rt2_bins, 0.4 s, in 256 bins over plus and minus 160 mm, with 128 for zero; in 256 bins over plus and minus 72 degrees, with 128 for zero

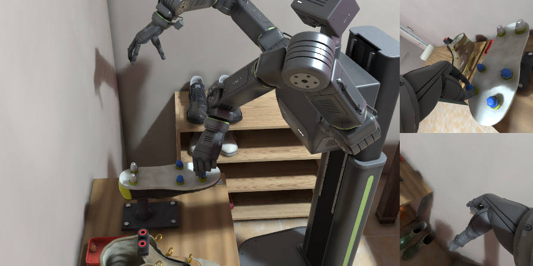R 492 -316 308, 0 0 -100, 100 0 0, 81, tips 13 -10 103, 18 89 104, 3 90 105, -11 90 102, -24 88 86. L 439 118 187, 0 0 -100, -68 -73 0, 5, tips 13 -27 104, 13 -52 105, 5 -38 53, -9 -36 47, -18 -35 43. Base. Camera 692 971 963, -22 -77 -59, -96 28 0

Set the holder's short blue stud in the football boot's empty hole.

0 128 128 128 128 128 128 0 128 128 128 128 128 128 128 128 128 128 128 128 128 128 128 128 128 124 128 128 128 255 128 128 128 128 128 128 128 128 128 128 128 128 128 128 128 128 128 128
